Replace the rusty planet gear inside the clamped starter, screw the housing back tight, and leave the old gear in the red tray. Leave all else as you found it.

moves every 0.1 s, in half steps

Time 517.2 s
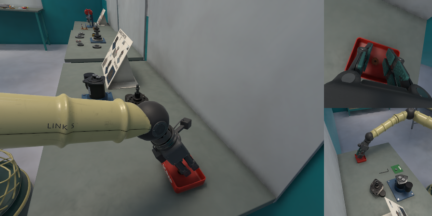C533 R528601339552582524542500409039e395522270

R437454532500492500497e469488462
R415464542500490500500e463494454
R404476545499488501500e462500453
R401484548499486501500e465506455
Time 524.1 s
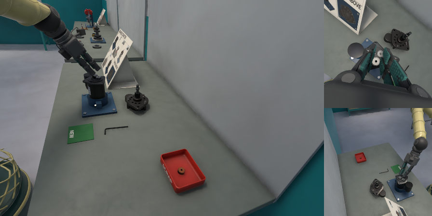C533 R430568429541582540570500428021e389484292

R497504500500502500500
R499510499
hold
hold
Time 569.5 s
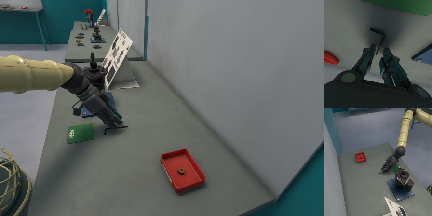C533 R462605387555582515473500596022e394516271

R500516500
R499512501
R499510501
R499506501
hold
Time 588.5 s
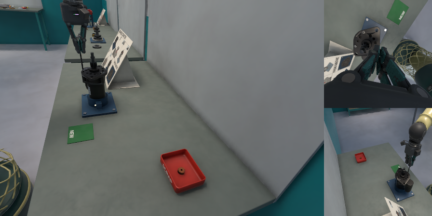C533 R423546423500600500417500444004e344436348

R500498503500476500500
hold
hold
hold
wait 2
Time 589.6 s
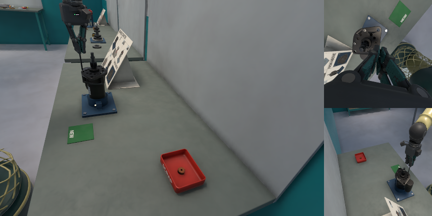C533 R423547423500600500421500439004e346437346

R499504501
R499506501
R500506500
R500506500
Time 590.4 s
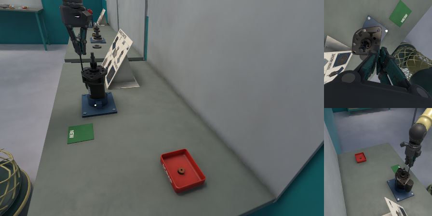C533 R423548423500600500421500439004e346437347

R499502499500522500500
R496502499500536500500
R496500499500548500500e474490533
R494500498500558500500
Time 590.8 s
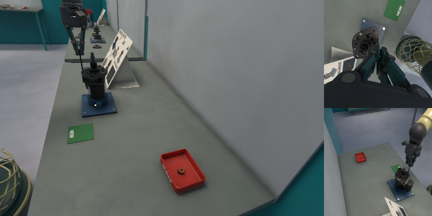C533 R422548423500600500407500463004e342435352

R494500498499560499500
R494500500499548499500
R497500500499534499500e479496527
R500500500500496500500
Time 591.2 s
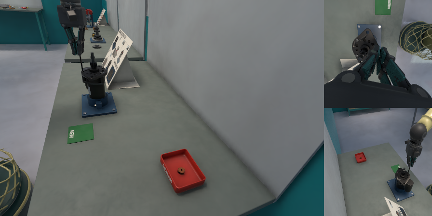C533 R421548422499600500401499489005e337434358

hold
hold
hold
hold
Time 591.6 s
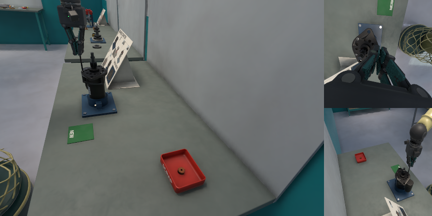C533 R421548422500600500401500484004e337434357

R500496500500492500500
R501492501500484500500
R501488501500484500500
R500488500500488500500
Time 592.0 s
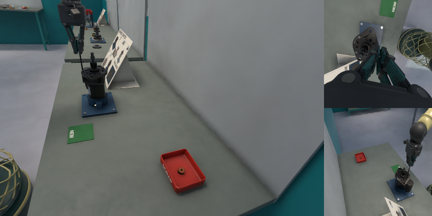C533 R422547422500600500403500475004e338434355

R500488500500488500500
R500490500500486500500
R504494498500474500500
R507496495501460501500
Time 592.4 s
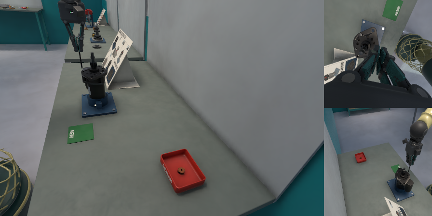C533 R422545422500600500409500459004e340434352

R511498494501438501500
R515498492500418500500e558524431
R518498495500402500500e570534424
R520498496501394501500e572540425
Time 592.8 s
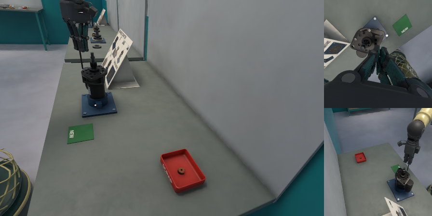C533 R426544421500600500453500412004e352439338

R518500497501394501500e569544431
R516500500501394501500e566548438
R514500502501392501500e563550447
R514500502501394501500e559550451
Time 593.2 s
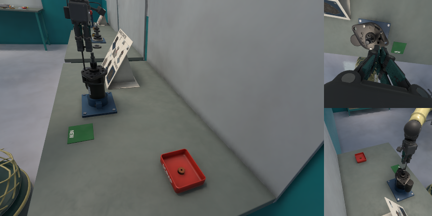C533 R429544421499600500532500405004e366449325

R513500503503392500500e557552457
R512500505503392500500e553552461
R510502504500392500500e549552469
R510502504500392500500e548552473
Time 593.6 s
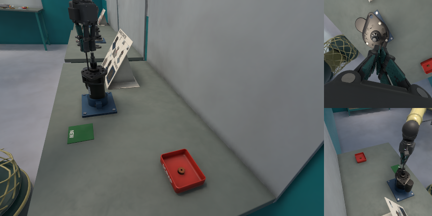C533 R432544421500600500587500450004e378461316

R507502504501394501500e542550476
R507502504501394501500e540548479
R507502504501392501500e537546482
R507502504501392501500e535546485
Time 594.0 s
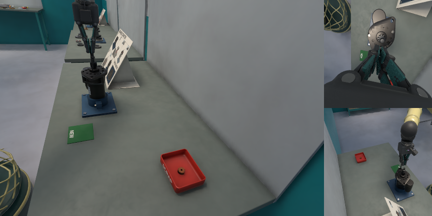C533 R434544422500600500592500538004e387471312

R507504504501392501500e532544488
R509504502501392501500e531542490
R509504502501394501500e528540493
R507506504501398501500e524538494
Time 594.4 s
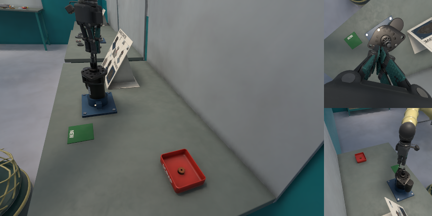C533 R436545422499600500545500589004e394481310

R510504504501402501500e522536496
R510504504501408501500e521532497
R509504505503426500500e517526499
R504502504500448500500e511518499
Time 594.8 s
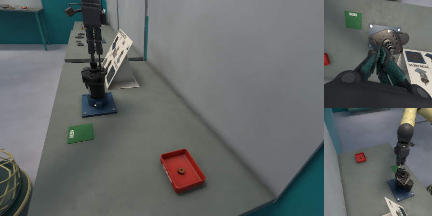C533 R438546423499600500475499597004e398488309

R501500501500472500500
hold
R499500501500498500500
hold
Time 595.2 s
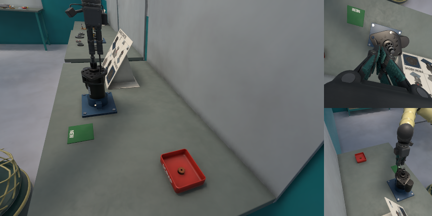C533 R438546423499600500467500594004e399489309

hold
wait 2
R500500500
R500502500
R500504500
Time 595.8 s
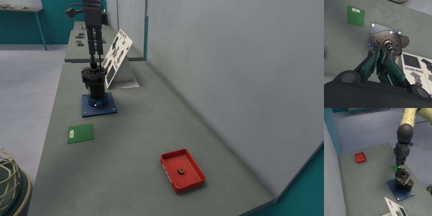C533 R439547423499600500467500595004e399489309

R499506501
R499508501
R499506501
hold
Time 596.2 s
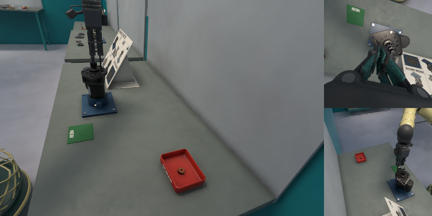C533 R439548423500600500467500595004e399489309

hold
R499504501500514500500
R497504503500532500500
R498504506500550500500
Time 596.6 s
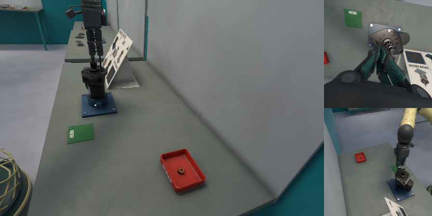C533 R438548424500600501483500599004e398488310

R499504507499564501500e492482512
R498504509499576501500
R499504510499582501500e488476516
R501504508497584500500e487476518
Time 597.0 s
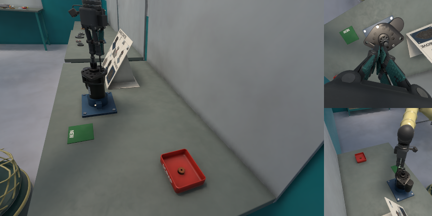C533 R438548425500600500539500592004e396483312

R502504510497584500500
R505502510500586500500
R506502508500586500500e486474519
R507502507499586499500e487476518
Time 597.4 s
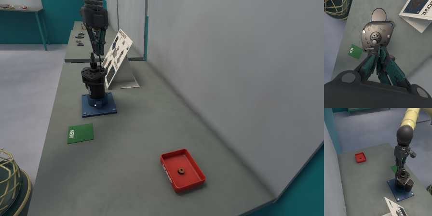C533 R440548427500600500587500550004e392476317

R507502504499584499500
R509502502499584499500
R510502501499584499500
R508502499499582499500e479472521
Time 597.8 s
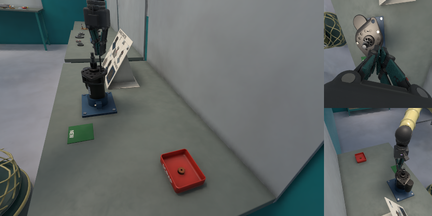C533 R442548428500600501599500488004e388470321

R510502498497584500500
R508502497497584500500
R507502495499584499500e474470523
R505502494499584499500e476470521
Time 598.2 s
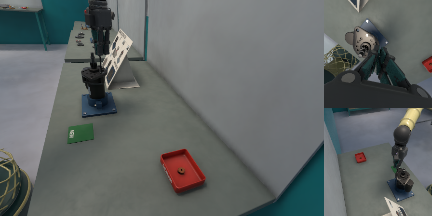C533 R443548427500600501573500431004e383463326

R505502491497584500500e473470524
R505502491497582500500
R502500491497584500500
R501500490497584500500e466466532
